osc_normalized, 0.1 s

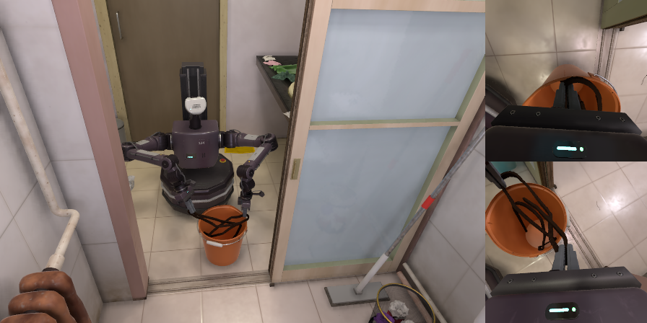R 583 -30 403, 36 38 -86, 88 -45 16, 4. L 528 263 296, 6 -3 -100, 99 -13 6, 4. Camera 1818 22 1556, -82 13 -56, 13 99 4

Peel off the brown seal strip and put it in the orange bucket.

[0.000, 0.000, 0.000, -0.002, 0.002, 0.000, 0.99, 0.000, 0.000, 0.000, 0.000, 0.000, 0.000, 1.00]
